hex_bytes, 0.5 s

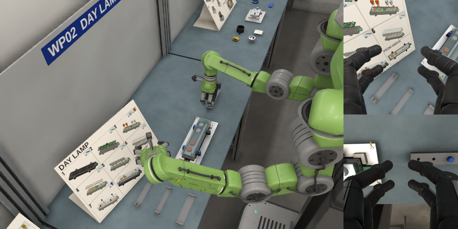R 132 1085 1081, -1 100 -1, 41 1 91, 22, tips 18 -19 147, 18 19 146, -18 20 146, -18 -19 146. L -124 932 679, -20 65 74, 97 0 26, 60, tips 18 38 147, 18 -38 147, -18 -38 146, -18 38 146. Base. Camera 1172, -4 74 68, 100 5 0

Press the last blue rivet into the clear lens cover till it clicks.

73FCE08FD800800800D22800800800800800800800800800800800800803802802800800800860800800800800800800800800800800800800800800800
